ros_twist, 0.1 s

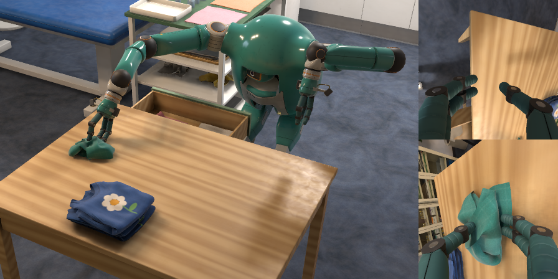R 818 -366 816, 67 -9 -74, -74 0 -67, 42, tips 0 -30 146, 12 29 147, -12 29 147. L 514 292 925, 42 0 -91, 91 -1 42, 35, tips 0 27 146, 12 -26 147, -12 -25 147. Base. Camera 2224 767 1978, -75 -36 -55, -45 89 2

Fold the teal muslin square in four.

right_twist: {linear: {x: 0.000, y: 0.000, z: 0.000}, angular: {x: 0.00, y: 0.00, z: 0.00}}
right_gripper: {position: 0.038}
right_thumb: {thumb_x: 0.000, thumb_y: 0.029, thumb_z: 0.000}
right_index: {index_x: 0.000, index_y: -0.027, index_z: 0.000}
right_middle: {middle_x: 0.000, middle_y: -0.024, middle_z: 0.000}
left_twist: {linear: {x: 0.000, y: 0.000, z: 0.000}, angular: {x: 0.00, y: 0.00, z: 0.00}}
left_gripper: {position: 0.035}
left_thumb: {thumb_x: 0.000, thumb_y: 0.000, thumb_z: 0.000}
left_index: {index_x: 0.000, index_y: 0.000, index_z: 0.000}
left_middle: {middle_x: 0.000, middle_y: 0.000, middle_z: 0.000}
cmd_vel: {linear: {x: 0.000, y: 0.000}, angular: {z: 0.00}}
